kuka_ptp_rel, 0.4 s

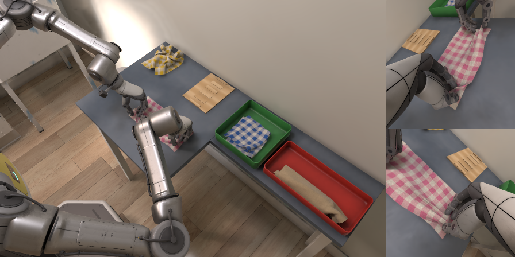R joints 42 50 -44 118 51 -82 47, 606 -191 26, -22 0 -98, 93 30 -21, 17, tips 16 34 134, 25 68 135, 6 67 135, -11 67 132. L joints 91 46 -101 96 -95 37 -137, 573 24 27, -23 -3 -97, -81 55 18, 11, tips 16 -37 134, 25 -64 135, 6 -64 135, -11 -65 131. Torso joints 625. Base. Camera 293 -709 968, 34 45 -83, 73 -68 -7

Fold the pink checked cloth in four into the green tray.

R: PTP_REL {A1 0.47, A2 0.61, A3 0.71, A4 1.20, A5 1.02, A6 -1.05, A7 0.52}
R: GRIP(24.5)
R: SET_thumb({thumb_x -0.3, thumb_y -3.0, thumb_z -0.1})
R: SET_index({index_x 0.0, index_y 3.8, index_z 0.0})
R: SET_middle({middle_x 0.1, middle_y 4.1, middle_z -0.1})
R: SET_ring({ring_x 0.0, ring_y 3.7, ring_z 0.0})
L: PTP_REL {A1 0.01, A2 0.32, A3 -0.04, A4 0.41, A5 -0.20, A6 -0.02, A7 0.17}
L: GRIP(19.7)
L: SET_thumb({thumb_x -1.2, thumb_y 4.4, thumb_z -0.5})
L: SET_index({index_x 0.0, index_y -3.8, index_z 0.0})
L: SET_middle({middle_x 0.0, middle_y -4.5, middle_z 0.0})
L: SET_ring({ring_x 0.0, ring_y -3.8, ring_z 0.0})
